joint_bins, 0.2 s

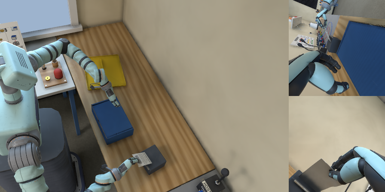R joints 10 55 -34 107 -75 -33 141, 513 -265 146, 83 23 -50, 49 13 86, 0, tips 13 33 103, 19 41 105, 3 41 105. L joints 55 59 -61 111 74 -45 -11, 496 119 143, 42 2 -91, -17 98 -6, 34, tips 13 -16 104, 18 -62 105, 4 -63 105. Torso joints 281. Base. Camera 258 -706 1376, 27 54 -80, 95 -30 12

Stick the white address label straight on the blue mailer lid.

126 125 124 153 170 115 81 0 128 128 128 128 128 128 128 128 128 129 128 128 129 128 128 129 107 128 128 128 128 128 128 128 128 128 127 128 128 128
